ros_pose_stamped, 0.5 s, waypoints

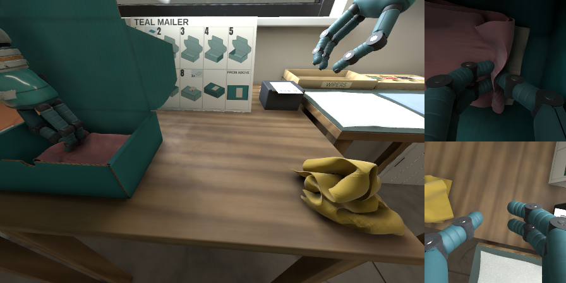R 473 -330 183, 1 47 -88, 100 -3 -1, 28, tips 0 -23 146, 12 22 147, -12 22 147. L 505 239 38, -4 -9 -100, 32 94 -10, 0, tips 0 8 145, 12 -9 146, -12 -8 146. Base. Head -12 38. Camera 190 -18 240, 77 -16 -61, -21 -98 0
right_pose: {position: {x: 0.4725, y: -0.3299, z: 0.1831}, orientation: {x: -0.696, y: -0.676, z: -0.173, w: 0.172}}
right_gripper: {position: 0.0282}
right_thumb: {thumb_x: 0.0000, thumb_y: -0.0233, thumb_z: 0.1460}
right_index: {index_x: 0.0115, index_y: 0.0220, index_z: 0.1468}
right_middle: {middle_x: -0.0115, middle_y: 0.0221, middle_z: 0.1467}
left_pose: {position: {x: 0.5046, y: 0.2391, z: 0.0384}, orientation: {x: -0.164, y: -0.985, z: 0.047, w: 0.011}}
left_gripper: {position: 0.0000}
left_thumb: {thumb_x: 0.0000, thumb_y: 0.0079, thumb_z: 0.1447}
left_index: {index_x: 0.0115, index_y: -0.0091, index_z: 0.1458}
left_middle: {middle_x: -0.0115, middle_y: -0.0080, middle_z: 0.1460}
base: {forward: 0.0000, left: 0.0000, turn_left: 0.000}
head: {pan: -0.210, tilt: 0.662}

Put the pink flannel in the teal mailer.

right_pose: {position: {x: 0.4725, y: -0.3299, z: 0.1833}, orientation: {x: -0.696, y: -0.675, z: -0.172, w: 0.172}}
right_gripper: {position: 0.0277}
right_thumb: {thumb_x: 0.0000, thumb_y: -0.0232, thumb_z: 0.1460}
right_index: {index_x: 0.0115, index_y: 0.0213, index_z: 0.1464}
right_middle: {middle_x: -0.0115, middle_y: 0.0222, middle_z: 0.1471}
left_pose: {position: {x: 0.5090, y: 0.2426, z: 0.0396}, orientation: {x: -0.163, y: -0.987, z: 0.013, w: 0.007}}
left_thumb: {thumb_x: 0.0000, thumb_y: -0.0125, thumb_z: 0.1326}
left_index: {index_x: 0.0115, index_y: 0.0074, index_z: 0.1378}
left_middle: {middle_x: -0.0115, middle_y: 0.0079, middle_z: 0.1378}
